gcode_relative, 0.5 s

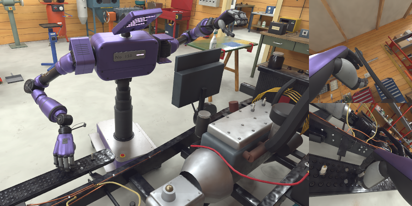R 431 -560 456, 7 -2 -100, 96 -26 7, 14, tips 26 57 217, 36 97 220, 7 99 219, -21 93 213, -48 96 191. L 566 631 1378, 92 -15 -37, -39 -7 -92, 66, tips 26 -36 218, 37 -128 220, 7 -127 219, -22 -129 213, -48 -132 191. Camera 1799 -675 1677, -77 43 -47, 46 88 5

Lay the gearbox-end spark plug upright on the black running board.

T1 G91 G1 X0.0 Y0.0 Z0.0 A0.0 B0.0 C0.0 S39.2
T1 M100 (thumb) 0.8 -13.9 0.7
T1 M100 (index) 0.6 6.4 1.2
T1 M100 (middle) -1.0 6.7 -0.3
T1 M100 (ring) 0.7 6.5 -0.1
T1 M100 (little) 0.1 4.9 0.0
T2 G91 G1 X0.0 Y0.0 Z0.0 A0.0 B0.0 C0.0 S65.9
